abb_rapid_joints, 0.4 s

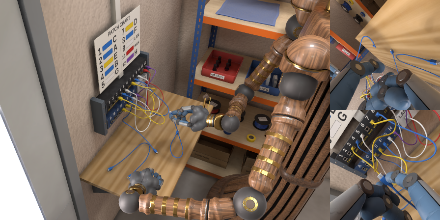R joints 0 20 -81 109 -56 -100 -106, 542 167 261, 96 -12 -26, -25 9 -96, 0, tips 0 21 147, 14 1 181, 0 -24 105, -14 1 181. L joints 87 53 -91 76 -68 91 79, 543 447 135, 2 -86 -52, -1 52 -86, 0, tips 0 -21 147, 15 0 179, 0 24 105, -14 0 179. Torso joints 483. Base. Camera 266 1226 1254, 22 -72 -66, -94 -34 5
T_ROB_R: MoveAbsJ [0.4,20.2,-81.0,109.3,-56.2,-99.9,-106.1], vmax, fine, tool0;
T_ROB_R: g_MoveTo 0.0;
T_ROB_R: Set_thumb [0.0,21.0,146.5];
T_ROB_R: Set_index [14.4,0.7,181.2];
T_ROB_R: Set_middle [0.1,-24.0,104.9];
T_ROB_R: Set_ring [-13.6,1.0,181.0];
T_ROB_L: MoveAbsJ [87.2,53.2,-90.7,76.1,-67.7,90.8,78.8], vmax, fine, tool0;
T_ROB_L: g_MoveTo 0.0;
T_ROB_L: Set_thumb [0.0,-21.2,147.1];
T_ROB_L: Set_index [14.8,0.5,179.0];
T_ROB_L: Set_middle [0.0,24.1,104.6];
T_ROB_L: Set_ring [-14.3,-0.2,178.7];
Set_torso [483.1];
Set_base [0.0,0.0,0.0];

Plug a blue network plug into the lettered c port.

T_ROB_R: MoveAbsJ [-3.0,24.5,-80.5,111.3,-57.4,-99.9,-109.9], vmax, fine, tool0;
T_ROB_R: Set_thumb [0.0,25.7,140.8];
T_ROB_R: Set_index [2.7,0.3,175.1];
T_ROB_R: Set_middle [0.1,-25.7,111.4];
T_ROB_R: Set_ring [-0.3,1.1,174.1];
T_ROB_L: Set_thumb [0.0,-26.2,140.1];
T_ROB_L: Set_index [14.4,1.0,179.9];
T_ROB_L: Set_middle [0.0,25.3,110.6];
T_ROB_L: Set_ring [-14.4,-0.3,178.7];
Set_base [0.2,0.0,0.0];
